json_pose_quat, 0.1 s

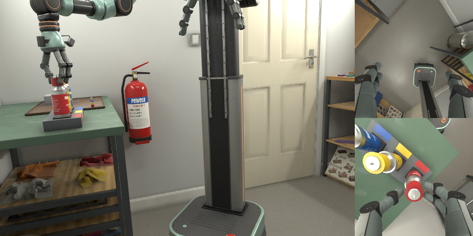R 638 -287 1023, 0 0 -100, 4 100 0, 40, tips 0 -29 146, 12 28 147, -12 28 147. L 596 233 1135, 0 0 -100, 0 -100 0, 126, tips 0 75 145, 12 -74 147, -12 -74 147. Base. Camera 1282 506 1058, -86 -48 -20, -47 88 -6
{"right": {"position": [0.638, -0.287, 1.023], "rotation": [0.001, -0.021, -1.000, 0.000], "gripper": 0.040, "thumb": [0.000, -0.029, 0.146], "index": [0.012, 0.028, 0.147], "middle": [-0.012, 0.028, 0.147]}, "left": {"position": [0.596, 0.233, 1.135], "rotation": [0.000, -1.000, 0.000, 0.001], "gripper": 0.126, "thumb": [0.000, 0.075, 0.145], "index": [0.012, -0.074, 0.147], "middle": [-0.012, -0.074, 0.147]}, "base": [0.000, 0.000, 0.000]}

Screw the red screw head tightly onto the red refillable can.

{"right": {"position": [0.639, -0.287, 1.024], "rotation": [0.002, 0.213, -0.977, 0.000], "thumb": [0.000, -0.029, 0.145], "middle": [-0.012, 0.029, 0.147]}, "left": {"rotation": [0.001, -1.000, 0.000, 0.001]}}
